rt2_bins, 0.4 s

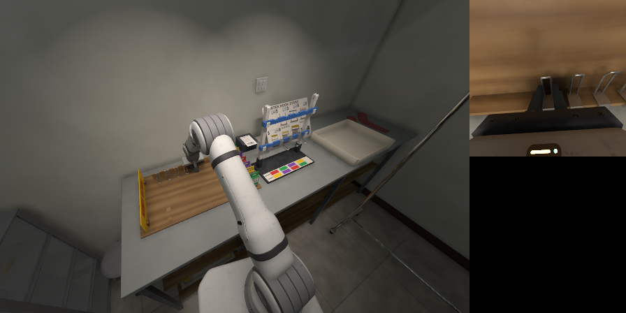R 725 203 31, 37 8 -93, -21 98 0, 19. Base. Head -14 41. Camera 5 129 715, 73 -18 -66, -24 -97 0

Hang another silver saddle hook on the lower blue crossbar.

0 127 126 153 128 128 128 255 128 128 128 128 128
